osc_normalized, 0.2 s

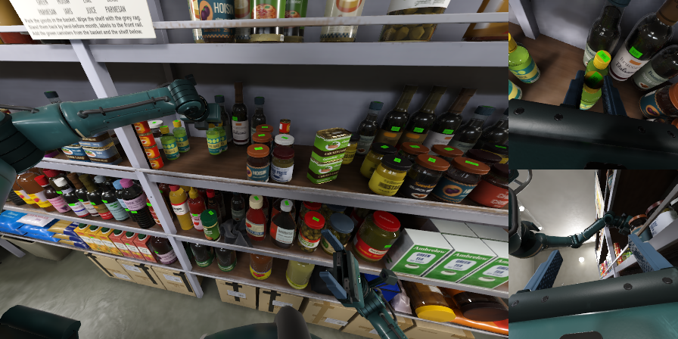R 357 -116 1046, 12 66 75, 99 -17 -1, 100. L 666 268 1229, 81 11 -57, 15 -99 1, 27. Base. Head 10 35. Camera 116 16 1438, 81 14 -57, 17 -98 0

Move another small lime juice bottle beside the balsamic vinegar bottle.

[0.000, 0.000, 0.000, 0.000, 0.000, 0.000, -0.82, 0.032, -0.163, -0.007, 0.001, 0.000, -0.070, 0.99, 0.000, 0.000, 0.000, 0.000, 0.000]
